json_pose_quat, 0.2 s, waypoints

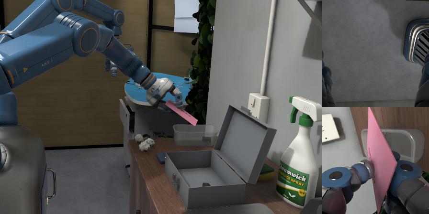R 603 226 144, 74 -17 -66, -61 26 -75, 0, tips 0 -11 115, 15 9 120, -15 9 120. L 420 590 214, 0 0 -100, 0 -100 0, 115, tips 0 72 116, 15 -71 117, -15 -71 117. Camera 261 -894 449, 24 94 -26, 97 -24 5
{"right": {"position": [0.603, 0.226, 0.144], "rotation": [0.276, -0.525, 0.743, -0.310], "gripper": 0.000, "thumb": [0.000, -0.011, 0.115], "index": [0.015, 0.009, 0.120], "middle": [-0.015, 0.009, 0.120]}, "left": {"position": [0.420, 0.590, 0.214], "rotation": [0.000, 1.000, 0.000, 0.000], "gripper": 0.115, "thumb": [0.000, 0.072, 0.116], "index": [0.015, -0.071, 0.117], "middle": [-0.015, -0.071, 0.117]}}

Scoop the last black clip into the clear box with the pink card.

{"right": {"position": [0.592, 0.177, 0.152], "rotation": [0.250, -0.474, 0.783, -0.317], "thumb": [0.000, -0.006, 0.112], "index": [0.015, 0.005, 0.118], "middle": [-0.015, 0.005, 0.118]}}
